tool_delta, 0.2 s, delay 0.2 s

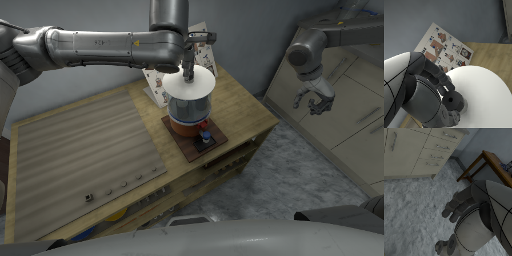R 419 462 406, 0 100 0, 91 0 -42, 42, tips 14 22 134, 26 79 135, 7 80 135, -11 44 71. L -13 350 467, 3 100 -1, -9 -1 -100, 35, tips 14 -25 134, 25 -75 136, 7 -76 135, -11 -43 71. Base. Head -6 56. Camera 667, 0 83 56, 100 0 0

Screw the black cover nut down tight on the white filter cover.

R500500500500500500501t500500500m500500500r500500500 L501498500500498536481t500491498i500507499m500506499r500500498 B500500500 E500500
